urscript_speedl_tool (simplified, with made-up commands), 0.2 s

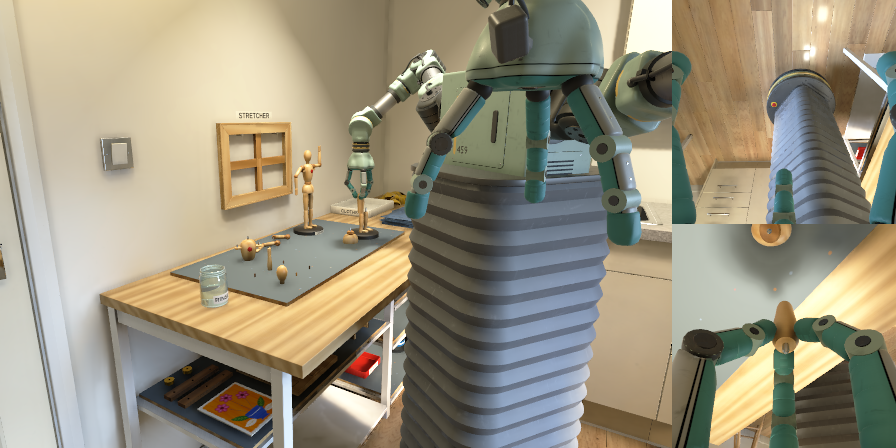R 86 268 1502, 0 100 0, 94 0 -34, 16, tips 0 -15 146, 15 9 146, -13 7 146. L 148 68 344, 1 100 0, -100 1 5, 142, tips 0 82 147, 71 -41 147, -71 -41 147. Base. Camera 475, 0 24 97, 100 0 0

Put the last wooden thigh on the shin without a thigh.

right: speedl(in_tool([0.231, 0.004, -0.054, 0.00, -0.01, 0.05]), a=5)
right: rq_move(253)
right: set_thumb([0.000, 0.000, 0.000])
right: set_index([0.000, 0.000, 0.000])
right: set_middle([0.000, 0.000, 0.000])
left: speedl(in_tool([0.000, 0.000, 0.000, 0.00, 0.00, 0.00]), a=5)
left: rq_move(0)
left: set_thumb([0.000, 0.000, 0.000])
left: set_index([0.000, 0.000, 0.000])
left: set_middle([0.000, 0.000, 0.000])
set_base([0.000, 0.000, 0.00])
